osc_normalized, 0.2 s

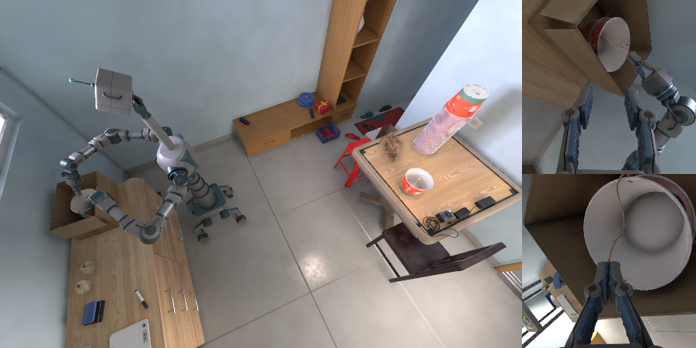R 693 -62 1097, 39 39 -84, -59 -59 -55, 0. L 523 132 1209, 54 -55 -64, 45 -45 77, 40. Base. Camera -210 1060 2314, -17 -49 -86, -90 43 -6

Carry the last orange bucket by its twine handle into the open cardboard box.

[-0.009, -0.009, -0.038, -0.025, 0.019, 0.001, 1.00, 0.000, 0.000, 0.000, 0.000, 0.000, 0.000, 0.17, 0.000, 0.000, 0.000]
